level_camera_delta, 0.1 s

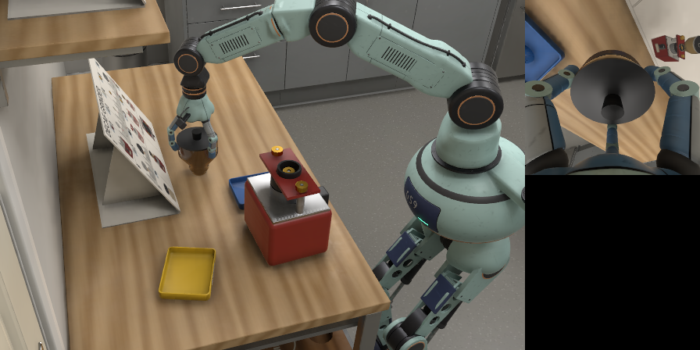R -151 910 1304, 0 100 0, -67 0 74, 99, tips 0 -60 147, 49 28 147, -49 27 147. Base. Camera 1002, 1 61 79, 100 -2 0

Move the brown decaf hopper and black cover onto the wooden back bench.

R500499500500500500498t500499500i501501501m499501501 B500500500
